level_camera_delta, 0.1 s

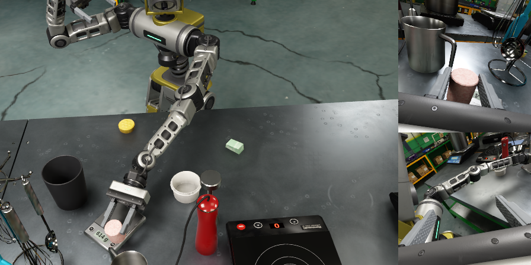R -351 680 1330, 78 34 -52, -59 14 -79, 110. L -231 947 601, -33 27 -91, -94 1 34, 47. Camera 2031, 0 70 72, 100 0 0

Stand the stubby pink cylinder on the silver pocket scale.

R500500500 L501491506498499501491
